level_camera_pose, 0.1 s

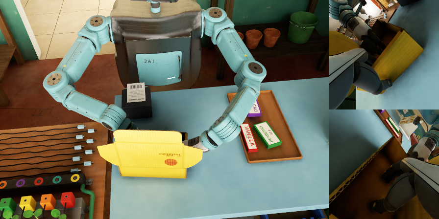R -90 919 628, 1 99 -15, 100 -2 -5, 60, tips 14 9 124, 21 84 125, 4 84 125. L 40 914 588, -11 98 -16, 99 10 -8, 4, tips 15 -37 123, 20 -56 124, 4 -57 123. Base. Camera 1796, -3 73 68, 100 4 0
R477730407501599485600498495060t500500500i500500500m500500500 L510728397489598484599510492004t500500500i500500500m500500500 B500500500

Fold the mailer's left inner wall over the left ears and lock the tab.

R476735407499599486600500495065t502496501i501501500 L510728396489598484599510492000t502476489i500516493m500508497
